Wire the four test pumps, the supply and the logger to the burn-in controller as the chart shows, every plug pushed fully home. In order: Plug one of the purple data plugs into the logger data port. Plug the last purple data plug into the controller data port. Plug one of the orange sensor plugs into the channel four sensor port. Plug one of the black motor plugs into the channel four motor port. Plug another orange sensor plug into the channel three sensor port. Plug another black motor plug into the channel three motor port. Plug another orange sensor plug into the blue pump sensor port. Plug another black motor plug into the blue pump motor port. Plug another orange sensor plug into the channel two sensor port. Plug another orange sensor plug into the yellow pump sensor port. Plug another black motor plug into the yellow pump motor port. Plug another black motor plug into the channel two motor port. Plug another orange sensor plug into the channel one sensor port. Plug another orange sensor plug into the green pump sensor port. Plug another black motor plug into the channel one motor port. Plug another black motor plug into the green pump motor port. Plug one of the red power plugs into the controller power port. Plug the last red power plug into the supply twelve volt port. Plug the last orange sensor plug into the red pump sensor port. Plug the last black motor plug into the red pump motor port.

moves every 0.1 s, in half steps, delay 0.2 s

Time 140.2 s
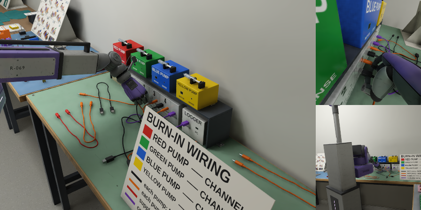C531 R480675544532589531558507419000t518535604i520559604m507532569r492529564l483531556e429622531

R502494501i501489494
hold
Ri501490494
Rt501509495
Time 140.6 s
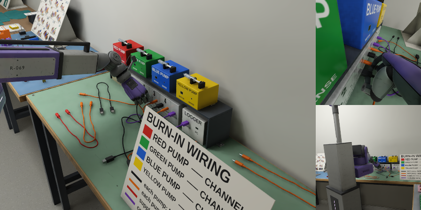C531 R481674544532589531559507419000t517535605i519560604m507532569r492529564l483531556e429622531

hold
hold
R503498504503500499500t502516490i502483489m500501503r499500500l501500503
R505498504504500500500t504526481i505476479
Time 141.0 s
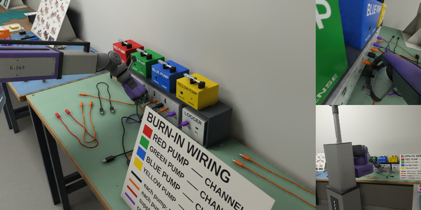C531 R481674544532589531559507419000t517535605i520560604m507532569r492529564l483531556e429622531

R506498505505500498500t505530476i506473474m500500502
R506498505504500497500m500500499l501500501
R508498506501500494500t506530475r500500498
R508498506499500493500i507474476
